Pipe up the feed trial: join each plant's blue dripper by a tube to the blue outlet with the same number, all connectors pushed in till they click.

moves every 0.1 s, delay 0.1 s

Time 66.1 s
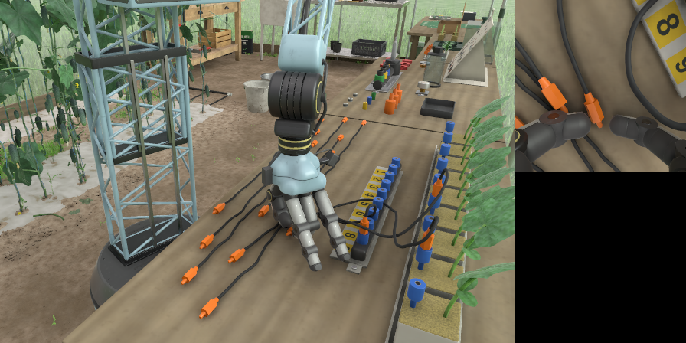C527 R519620423502600496547496412019t500478658i530625657m500520660r470625657e527460496

R505503496
R503502498
hold
hold
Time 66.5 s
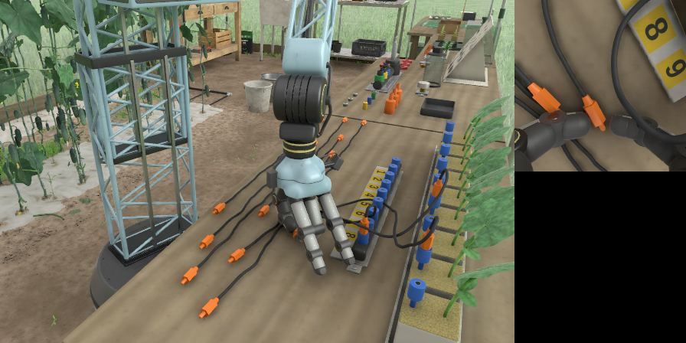C527 R521621421502600495545495411019t500478658i530625657m500520660r470625657e528462497

hold
hold
hold
R502500502499500499500
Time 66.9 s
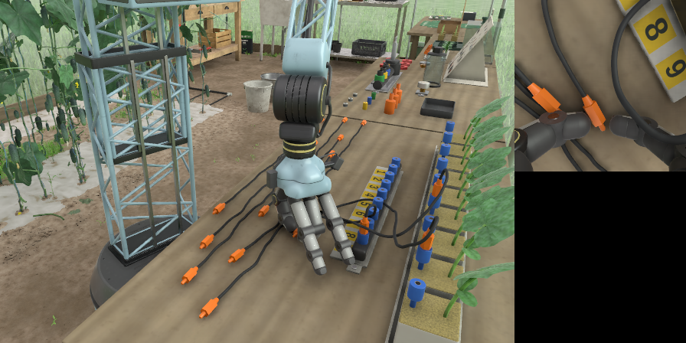C527 R521621421502600495545495411019t500478658i530625657m500520660r470625657e528462497

R503500505497500499500e498492499
R504501507497500499500e498490500
R504501507497500499500e499492501
R502502505e501498502
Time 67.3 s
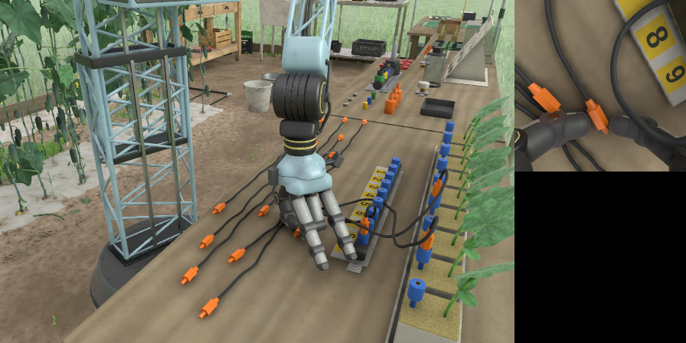C527 R522621423504600492546491411019t500478658i530625657m500520660r470625657e527459497

Rt500499501
Ri500501499
Rt500502500i500499500m500498500
Rt500505500m500495500
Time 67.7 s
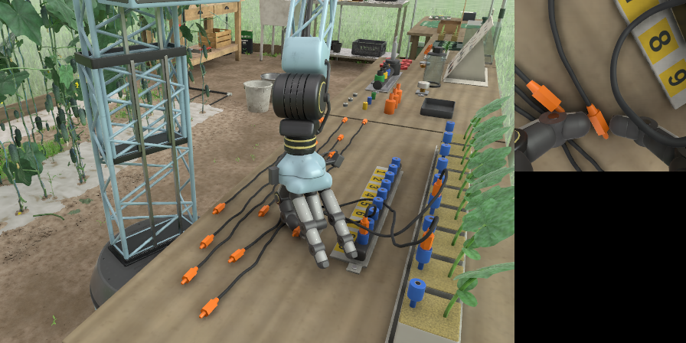C527 R523622424504600491545490411019t500477658i530626656m500520660r470625657e527459497

Rt500505500
Rt500505500m500495500
Rt500499500m500495500
Rt500503498i500499501m500493497r500499501
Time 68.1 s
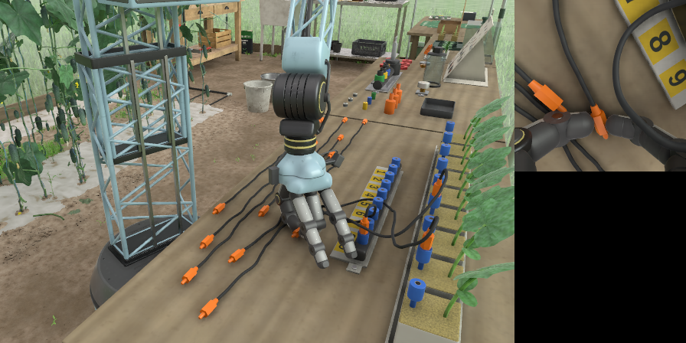C527 R523622424504600491545490411011t500481658i530625656m500516661r470625657e528459497

Rt500511493i500497503m500482489r500496503
R500500500t500519488i500495505m500473480r500492506
Rt500520488i500493506m500472479r500493506
Ri500493506r500492506
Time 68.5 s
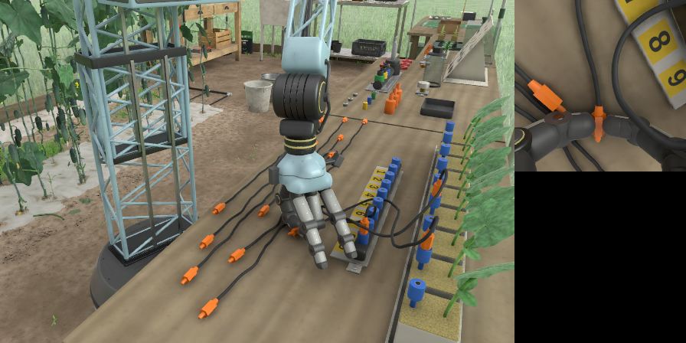C527 R523622424504599491545490411006t500483657i530624657m500512659r470619662e527459497

Rt500519488i500492506m500471479r500492506
Rt500519488i500492506m500470478r500492506
Ri500492506r500492505
Rt500519488i500492506r500492505
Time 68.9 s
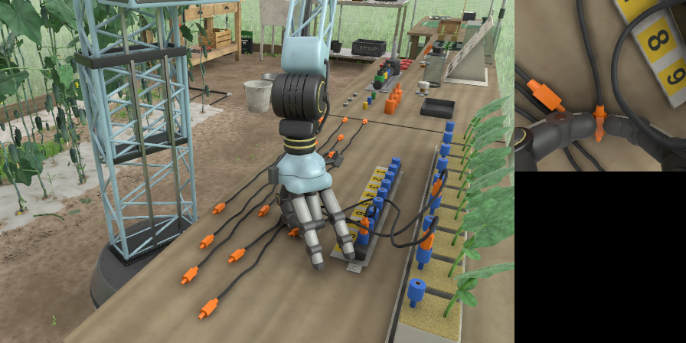C527 R523621424505599491545490411005t500484657i530619661m500513660r470610668e527458497

Ri500492506m500469478r500495503
Ri500492505r500495503
Rt500520487i500492505m500469477r500496502
Ri500492505
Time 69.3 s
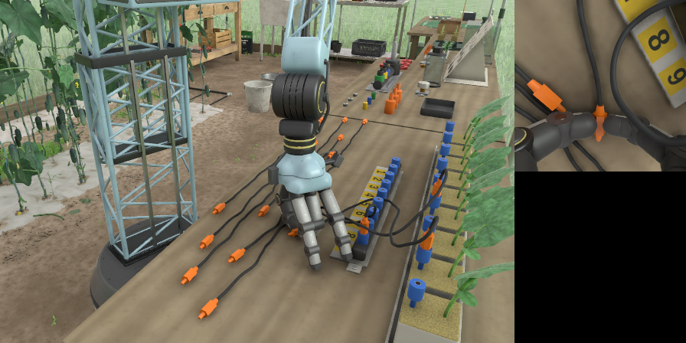C527 R523622424504599491544490411005t500484658i530612666m500513661r470603673e527458497

Ri500492505m500468476r500497501
Ri500492504r500497501
R500500500500499500500i500493504r500497501
R500500500i500494504r500496502
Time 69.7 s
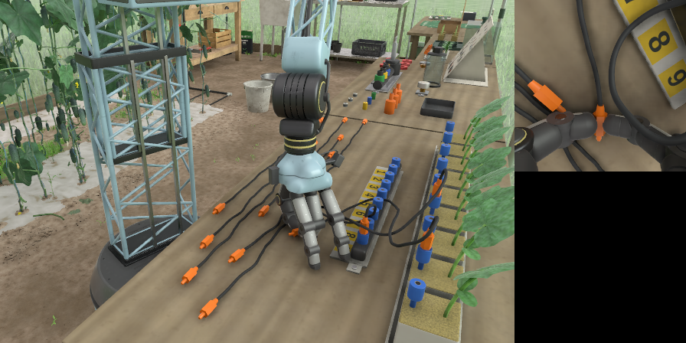C527 R523621424504599491545490411005t500484658i530605670m500513661r470598675e527459497

hold
Ri500493504r500497501
Ri500491504
hold
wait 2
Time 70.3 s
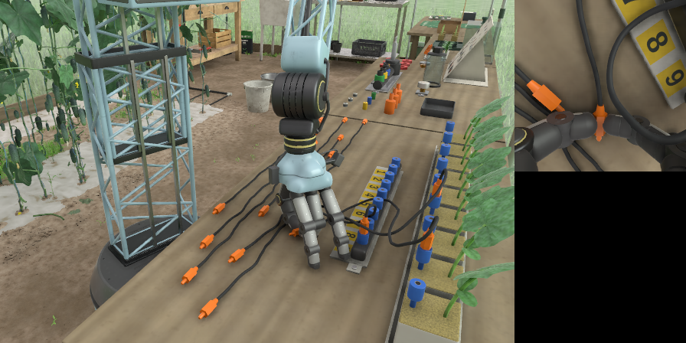C527 R523621424505599490545489411005t500485658i530602672m500513661r470595676e527458497

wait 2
R499500501
R499499501
R499497501
R500495500
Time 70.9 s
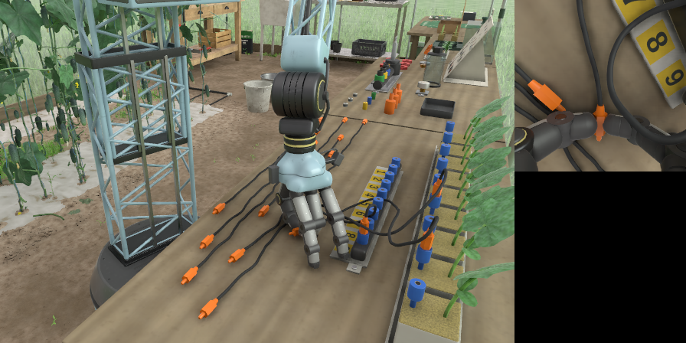C527 R523621424505599490545489412005t500485658i530600673m500513661r470594676e527458497

R500490500t500519488i500495503m500470478
R500485500t500516491i500495503m500474483r500496502
R500478500t500513493i500493503m500479487r500493503
R500471499t500510495i500495502m500483490r500496502
